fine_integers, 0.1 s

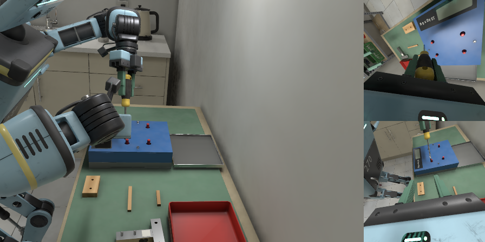R 409 -262 1037, 0 83 -56, 100 0 1, 48. L 447 -9 1041, 1 -46 -89, 60 71 -37, 33. Base. Camera 463 -920 1393, 17 89 -43, 99 -14 9
40874,-26198,103695,-16253,-16398,-8777,4839,44664,-896,104055,9089,27617,-6742,3285,0,0,0

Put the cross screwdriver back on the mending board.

40972,-25134,103774,-16403,-16534,-8610,4839,43489,-3927,104088,13821,23394,-7421,43,-20,11,1
